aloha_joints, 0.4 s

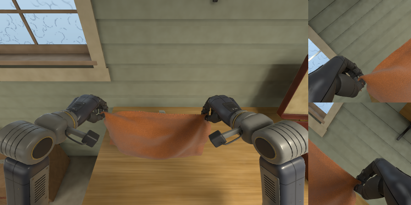R joints 44 35 -39 134 29 -88 11, 471 -180 1170, 48 11 -87, 85 19 50, 0, tips 15 40 124, 21 51 126, 6 51 127, -13 47 122, -28 48 109. L joints 42 35 -36 134 28 -89 11, 470 180 1173, 49 -11 -86, -84 19 -50, 0, tips 18 -46 122, 21 -62 126, 4 -56 124, -12 -53 122, -27 -55 109. Torso joints 656. Base. Head 0 40. Camera 118 0 1526, 76 0 -65, 0 -100 0
[0.726, 0.603, -0.631, 2.341, 0.493, -1.558, 0.186, 0.00, 0.018, -0.046, 0.122, 0.021, -0.062, 0.126, 0.004, -0.056, 0.124, -0.012, -0.053, 0.122, -0.027, -0.055, 0.109, 0.767, 0.616, -0.682, 2.334, 0.503, -1.541, 0.200, 0.00, 0.015, 0.040, 0.124, 0.021, 0.051, 0.126, 0.006, 0.051, 0.127, -0.013, 0.047, 0.122, -0.028, 0.048, 0.109, 0.656, 0.000, 0.000, 0.000, 0.002, 0.701]

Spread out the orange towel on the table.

[0.718, 0.601, -0.640, 2.343, 0.468, -1.568, 0.198, 0.00, 0.018, -0.065, 0.112, 0.020, -0.043, 0.119, 0.004, -0.050, 0.121, -0.012, -0.053, 0.122, -0.027, -0.055, 0.109, 0.762, 0.622, -0.678, 2.337, 0.497, -1.545, 0.213, 0.00, 0.019, 0.071, 0.109, 0.019, 0.034, 0.118, 0.005, 0.039, 0.120, -0.013, 0.047, 0.122, -0.028, 0.048, 0.109, 0.656, 0.000, 0.000, 0.000, 0.002, 0.701]
